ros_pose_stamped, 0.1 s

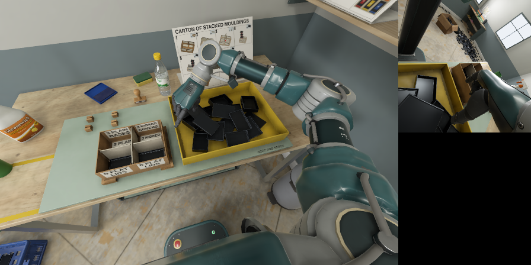R 496 -71 138, 9 18 -98, -62 78 9, 62, tips 15 -6 125, 15 100 125, 6 44 74, -10 40 66, -22 39 59. Base. Camera 123 -22 577, 55 -15 -83, -26 -97 0
pose: {position: {x: 0.4959, y: -0.0714, z: 0.1377}, orientation: {x: -0.322, y: 0.941, z: 0.070, w: 0.073}}
gripper: {position: 0.0623}
thumb: {thumb_x: 0.0151, thumb_y: -0.0057, thumb_z: 0.1246}
index: {index_x: 0.0151, index_y: 0.0997, index_z: 0.1254}
middle: {middle_x: 0.0062, middle_y: 0.0437, middle_z: 0.0743}
ring: {ring_x: -0.0099, ring_y: 0.0399, ring_z: 0.0662}
little: {little_x: -0.0215, little_y: 0.0388, little_z: 0.0594}
base: {forward: 0.0000, left: 0.0000, turn_left: 0.000}

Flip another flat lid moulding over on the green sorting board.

pose: {position: {x: 0.5090, y: -0.1210, z: 0.1337}, orientation: {x: -0.334, y: 0.936, z: 0.079, w: 0.081}}
gripper: {position: 0.0622}
thumb: {thumb_x: 0.0151, thumb_y: -0.0056, thumb_z: 0.1246}
index: {index_x: 0.0152, index_y: 0.0996, index_z: 0.1254}
middle: {middle_x: 0.0063, middle_y: 0.0437, middle_z: 0.0744}
ring: {ring_x: -0.0099, ring_y: 0.0399, ring_z: 0.0665}
little: {little_x: -0.0210, little_y: 0.0393, little_z: 0.0599}
